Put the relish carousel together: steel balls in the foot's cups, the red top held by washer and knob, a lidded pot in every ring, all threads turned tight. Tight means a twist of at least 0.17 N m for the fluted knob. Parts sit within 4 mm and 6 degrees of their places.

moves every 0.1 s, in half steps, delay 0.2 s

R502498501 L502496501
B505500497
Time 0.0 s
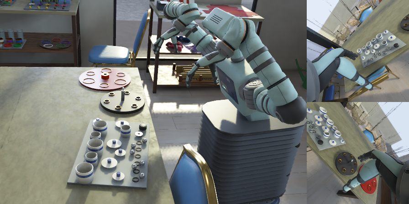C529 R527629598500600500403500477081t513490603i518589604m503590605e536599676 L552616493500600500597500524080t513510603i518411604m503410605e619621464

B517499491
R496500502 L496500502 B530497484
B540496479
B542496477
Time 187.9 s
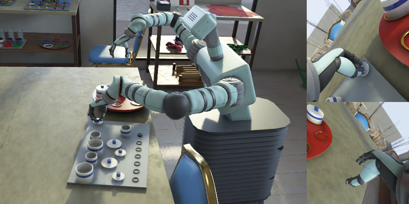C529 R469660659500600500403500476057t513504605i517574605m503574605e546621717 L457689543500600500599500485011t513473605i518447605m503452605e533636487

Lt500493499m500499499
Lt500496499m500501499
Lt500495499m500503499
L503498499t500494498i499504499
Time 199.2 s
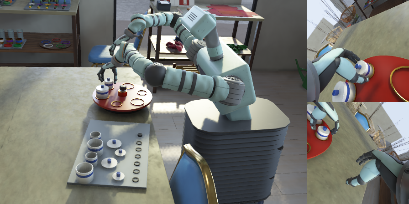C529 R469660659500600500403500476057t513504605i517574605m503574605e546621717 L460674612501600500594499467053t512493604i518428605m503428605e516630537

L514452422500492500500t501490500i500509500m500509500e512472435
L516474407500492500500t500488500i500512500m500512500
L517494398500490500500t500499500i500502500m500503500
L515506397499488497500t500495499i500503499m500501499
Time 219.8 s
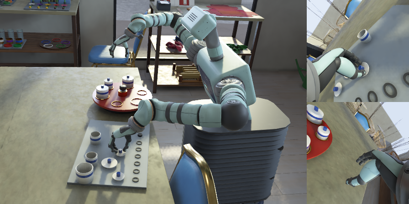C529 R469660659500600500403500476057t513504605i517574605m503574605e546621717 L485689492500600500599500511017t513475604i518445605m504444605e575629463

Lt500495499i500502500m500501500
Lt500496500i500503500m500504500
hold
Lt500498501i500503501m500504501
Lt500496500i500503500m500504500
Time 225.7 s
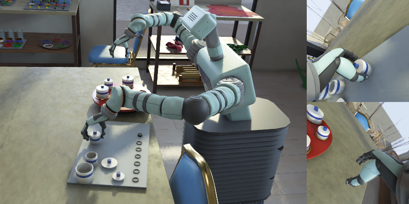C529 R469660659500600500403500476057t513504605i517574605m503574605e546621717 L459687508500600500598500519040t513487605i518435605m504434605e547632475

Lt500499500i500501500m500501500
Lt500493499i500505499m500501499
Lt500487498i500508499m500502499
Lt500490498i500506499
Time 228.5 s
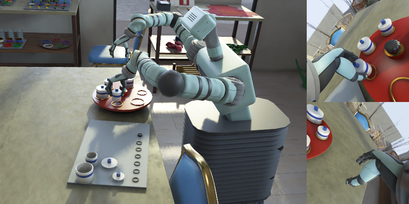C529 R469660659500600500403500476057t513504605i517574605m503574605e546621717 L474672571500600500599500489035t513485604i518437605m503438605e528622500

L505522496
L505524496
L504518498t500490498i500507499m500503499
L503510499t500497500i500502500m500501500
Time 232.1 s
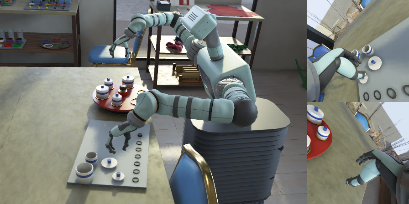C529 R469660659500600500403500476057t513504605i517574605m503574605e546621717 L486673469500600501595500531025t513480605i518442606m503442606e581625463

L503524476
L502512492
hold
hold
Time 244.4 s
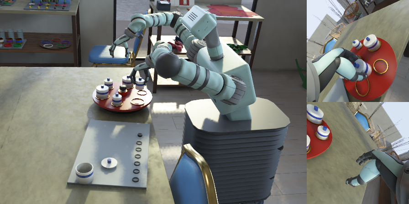C529 R469660660500600500403500476057t513504605i517574605m503574605e546621717 L500668597500600499596500473035t513485604i518437605m503437605e525611515

L507516511
hold
hold
hold
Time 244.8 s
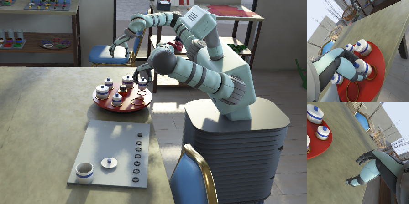C529 R469660659500600500403500476057t513504605i517574605m503574605e546621717 L502672604500600500596500472035t513485604i518437605m503437605e523612524

L504510498
L505524496
L502524497
L501518498t501489498i499506499m500503499
L503510499t500496500i500502500m500501500
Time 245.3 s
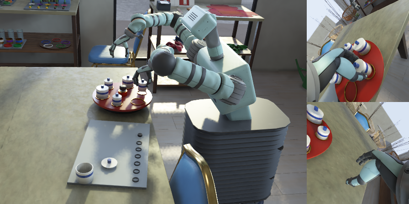C529 R469660660500600500403500476057t513504605i517574605m503574605e546621717 L502675604500600500596500472035t513485604i518437605m503437605e522614524

Lt500501500i500499500m500499500
Lt500501500i500499500m500499500
Lt500502500i500498500m500498500
Lt500502500i500498500m500498500
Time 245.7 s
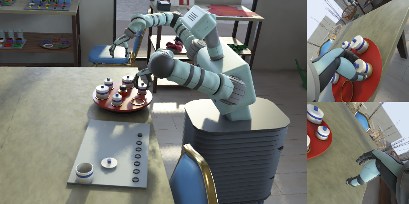C529 R469660659500600500403500476057t513504605i517574605m503574605e546621717 L502678604500600500596500472037t512486605i518436605m503437605e521616524

Lt500505500i500495500m500494500
Lt500506500i500494500m500493500
Li500495500
hold
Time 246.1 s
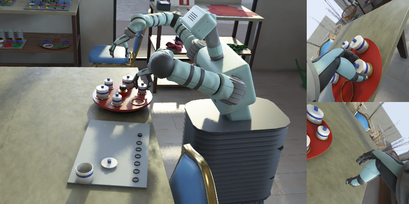C529 R469660659500600500403500476057t513504605i517574605m503574605e546621717 L502678604500600500596500472043t512489605i518433605m503433605e521616524

L502494497
L501474487
L496458472
L490464443500498500500
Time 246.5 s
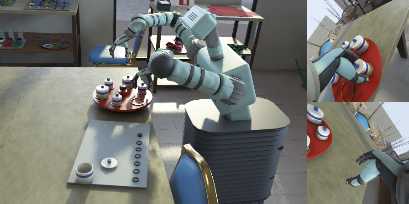C529 R469660659500600500403500476057t513504605i517574605m503574605e546621717 L502678604500600500596500472052t512493605i518428605m503428605e521616524

L484478414500496500500t500496500i500503500m500503500
L481490400500494500500t500490500i500509500m500509500
L480498397500492500500t500488500i500512500m500512500
L479500399498490499500t500499500i500503500m500503500
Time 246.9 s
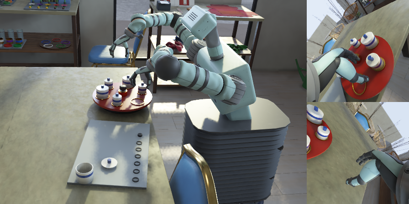C529 R469660660500600500403500476057t513504605i517574605m503574605e546621717 L500671592500600500596500473051t512493605i518429605m503429605e526613511

L479500399498488499500t501495499i500503499m500501499
L479500399500486500500t500499500i500503500m500503500
L479498399500486500500t500496500i500505500
L480498397498486499500t500496500m500504500
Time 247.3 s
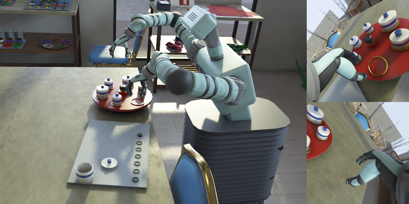C529 R469660659500600500403500476057t513504605i517574605m503574605e546621717 L495671569500600500598500481035t513485605i518437605m503436605e535617491

L480500397498486499500m500501500
L479500399499484502500t501491498i500505499m500502499
L481500400499484502500t500499500i500501500m501500500
L481500400498484499500t500495499i500503499m500502500
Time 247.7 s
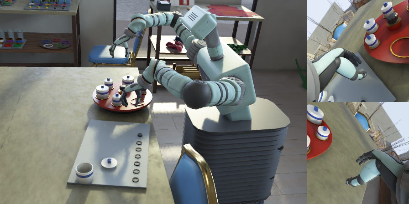C529 R469660659500600500403500476057t513504605i517574605m503574605e546621717 L491672546501600501600499491026t513480604i518442605m503441605e549620477

L479500399498486499500t499503501i500498501m500500501e546506474
L479500399500486500500e543504479
L479498399499486502500e535506484
L478498400499486502500
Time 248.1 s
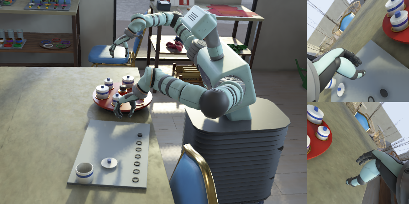C529 R469660659500600500403500476057t513504605i517574605m503574605e546621717 L486672523501600500600499503020t513476604i518444605m503442605e561622469

L479498399499488502500t500501500
L481500400498490499500
L480502402500490500500
L480506409499492502500
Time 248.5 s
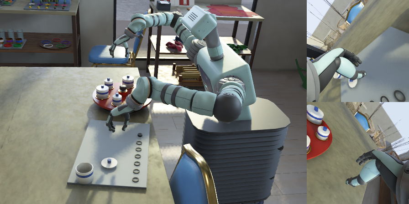C529 R469660659500600500403500476057t513504605i517574605m503574605e546621717 L482673500500600501599500513024t513479605i518442606m503441605e570624465

L485510421499494502500
L492518448
L497522475
L501514491
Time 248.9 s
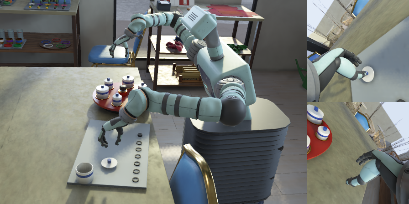C529 R469660659500600500403500476057t513504605i517574605m503574605e546621717 L478675480500600501598499519025t512479604i518442606m503441605e573626464

hold
hold
hold
hold
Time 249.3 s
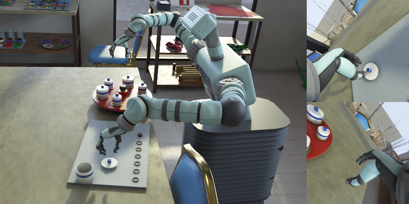C529 R469660659500600500403500476057t513504605i517574605m503574605e546621717 L477678476500600501598500519025t512479604i518442606m503441605e573627464

hold
L501498503
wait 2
L502500501
L500520500
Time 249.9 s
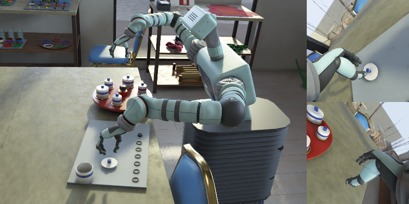C529 R469660659500600500403500476057t513504605i517574605m503574605e546621717 L477679476500600501598500519025t512479604i518442606m503441605e573627464

L500542500498498499500t500497500i500504500m500503500
L502542501i500503499m500501499
L502532501t501493499i500506499m500503499
L502516501t500499500i500501500m500501500
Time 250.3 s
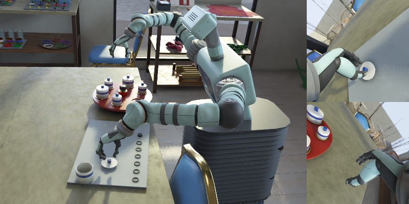C529 R469660659500600500403500476057t513504605i517574605m503574605e546621717 L477685476501600500598499520022t513478604i518444606m503443605e572628464

Lt500498499i500502499m500501500
Lt500500501i500499500m500501500
L502496501t500499500i500501500m500501500
Lt500495499i500503500m500501500
Lt500496500i500503500m500504500
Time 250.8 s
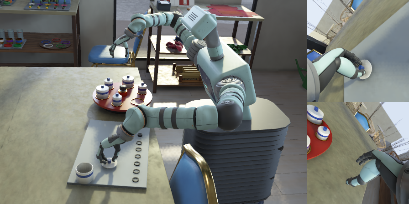C529 R469660659500600500403500476057t513504605i517574605m503574605e546621717 L477689476500600500598500520016t513475604i518447605m503445605e571629464

Li500504500
Lt500503500i500499500m500504500
Lt500503500m500504500
Lm500504500
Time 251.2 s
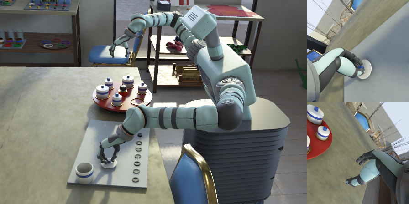C529 R469660659500600500403500476057t513504605i517574605m503574605e546621717 L477689476500600500598500520010t513472605i518450605m503448605e571629464

Lm500504500
Li500499500m500505500
Lm500505500
Lm500503500
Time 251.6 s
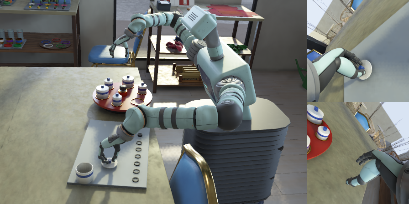C529 R469660659500600500403500476057t513504605i517574605m503574605e546621717 L477689476500600500598500520012t513475604i518448605m503453605e571629464

Lt500495499i500502500m500500499
Lt500493498
hold
Lt500496499i499502499m500502499
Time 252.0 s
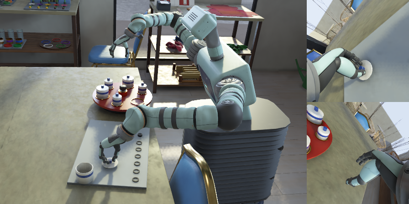C529 R469660659500600500403500476057t513504605i517574605m503574605e546621717 L477689476500600500598500520010t513474604i518448605m503454605e571629464

Lm500503499
Lt499496499i500502499m500504498
L502494501t499494499i500503500
L502478501m501503499
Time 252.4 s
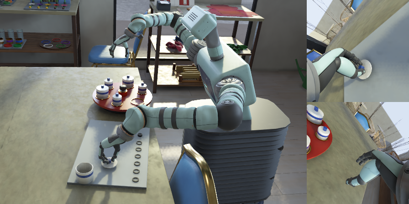C529 R469660659500600500403500476057t513504605i517574605m503574605e546621717 L477689476500600500598500520008t513472604i517450604m503454605e571629464

L499456497499498502500i500503499m501503499e497486505
L491438488499492502500i500504499m501504499
L477428477500486500500t499494498i500503499m500505498
L458440458500480500500
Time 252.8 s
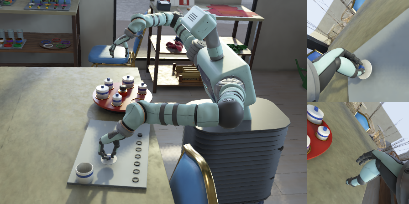C529 R469660659500600500403500476057t513504605i517574605m503574605e546621717 L476683476500600500598500521007t513472604i518450605m504454605e571628464

L444460443500478500500t499493498
L441474439500480500500t499492498i500504499
L447486445497484501500t499491497i500505498m501505498
L463502461497490501500
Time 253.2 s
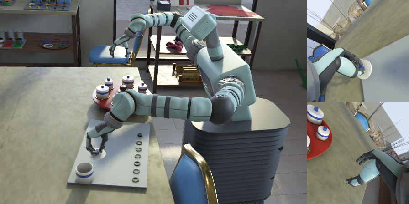C529 R469660659500600500403500476057t513504605i517574605m503574605e546621717 L466671465500600501594499535006t513472604i518451605m503455605e564626467

L479514476t499490497i499505498m501506498
L493510489499498502500
hold
hold
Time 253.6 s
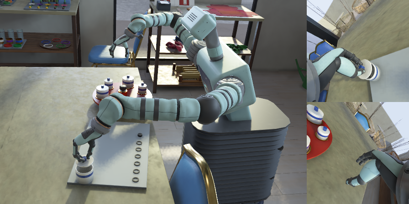C529 R469660659500600500403500476057t513504605i517574605m503574605e546621717 L458673457501600500591499541006t513471604i518451605m504455606e555629471

L503510499
L501522498
L501522498
L503518499t499492498i500503499m500504498
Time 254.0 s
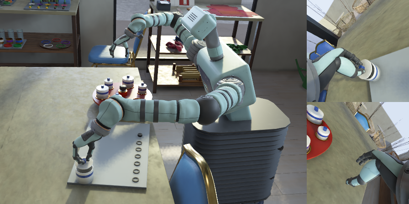C529 R469660659500600500403500476057t513504605i517574605m503574605e546621717 L458675457500600500591500542006t513472604i518451605m504455606e554629471

L503510502t500497499i500501499m500502499
L503502502t500501500i500499500m500499500
Lt500501500i500499500
Lt500502500i500498500m500498500
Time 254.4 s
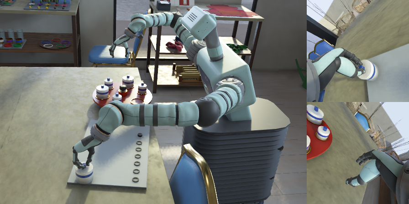C529 R469660659500600500403500476057t513504605i517574605m503574605e546621717 L458679457500600500591500542007t513472604i518450604m504455606e554631470

Lt500502500i500497500m500497500
Lt499506500i500494500m500492500
Lt499510500i500489501m500484500
Lt500515500i500484501m500482500
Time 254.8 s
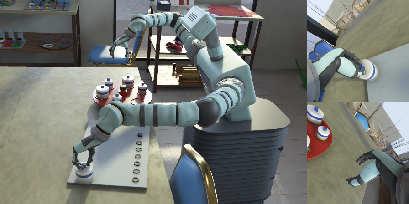C529 R469660659500600500403500476057t513504605i517574605m503574605e546621717 L458679457500600500591500542012t513475605i518448605m504452606e554631470

Lt500517500i500482501m500482500
Lt500518500i500481500m500482500
Lt500513500m500486500
Li500495499m500492499
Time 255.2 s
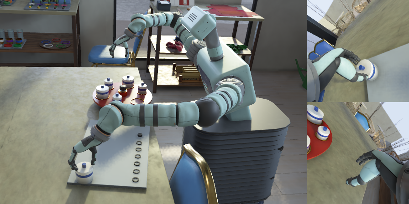C529 R469660659500600500403500476057t513504605i517574605m503574605e546621717 L458679457500600500591500542049t513492605i518428606m504431606e554631470

hold
hold
L500512500
L500526500t500498500i500504500m500503500
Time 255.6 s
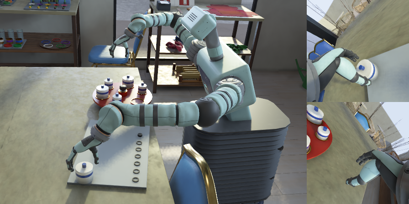C529 R469660659500600500403500476057t513504605i517574605m503574605e546621717 L458679457500600500591500542069t513502605i518420605m504420605e554631470

L500526500499500502500t500496500m500504500
L502518501
L503508502t500499500i500503500m500501500
Lt500494500i500505500m500503500
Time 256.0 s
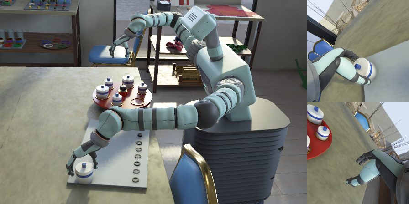C529 R469660659500600500403500476057t513504605i517574605m503574605e546621717 L458684457500600499591500542063t513499605i518424605m504423605e554633470

Lt500499500i500501500m500501500
Lt500494500i500504500m500503500
Lt500490500i500508500m500505500
Lt500485500i500511500m500506500
Lt501487499
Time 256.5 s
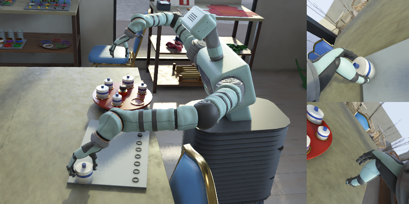C529 R469660659500600500403500476057t513504605i517574605m503574605e546621717 L458685457500600499591501542057t513496605i518427605m504425605e554633470

Lt501486498i499511499m500505499
hold
Lt501486499i499512499
L502496501
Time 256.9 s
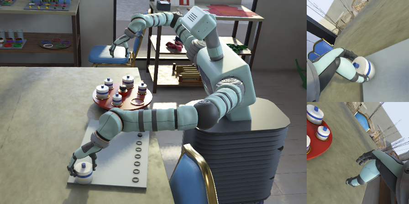C529 R469660659500600500403500476057t513504605i517574605m503574605e546621717 L458685457500600499591501542051t513493605i518429605m504429605e554633470

hold
L502492501
L503474502e494488506
L505452508
L514438532500502500500
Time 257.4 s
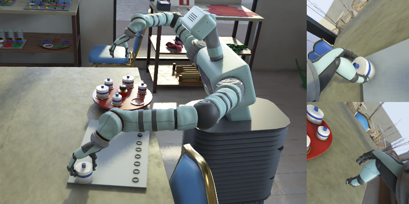C529 R469660659500600500403500476057t513504605i517574605m503574605e546621717 L458685457500600499591501542051t513493605i518430605m504430605e554633470

L523434558500504500500
L529448580500506500500
L534466595500510500500
L537480602501514498500
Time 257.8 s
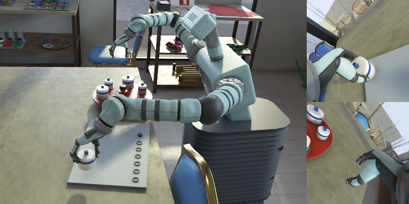C529 R469660659500600500403500476057t513504605i517574605m503574605e546621717 L460674464500600499592501540051t513493605i518430605m504430605e557628470

L536488603501514498500
L537492602501516498500
L538494603503518499500e496486507
L537492604502518501500
